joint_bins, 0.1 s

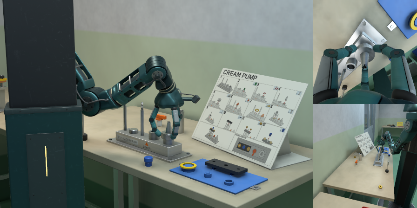R joints 123 29 98 41 -108 125, -105 -413 933, 0 0 -100, -66 75 0, 49, tips 0 -32 153, 28 16 153, -29 17 153. Torso joints 683. Base. Camera -1693 -35 1397, 96 -20 -22, -21 -98 0

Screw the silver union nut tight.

128 128 128 128 128 128 53 128 134 125 121 124 124 135 124 124 128 128 128 128
